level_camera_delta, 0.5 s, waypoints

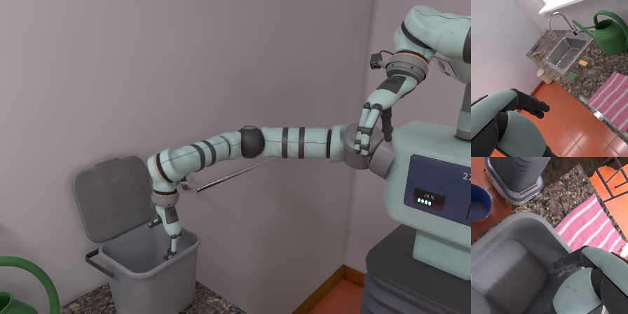R -189 523 824, -51 80 31, 55 58 -60, 79, tips 13 -8 104, 18 82 106, 4 86 105. L 238 197 615, 0 100 0, 72 0 70, 81, tips 13 10 103, 18 -89 104, 3 -89 105. Camera 1635, 0 34 94, 100 0 0

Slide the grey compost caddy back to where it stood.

R500450500500501500502t500497499i500507498m500504500 L500501500
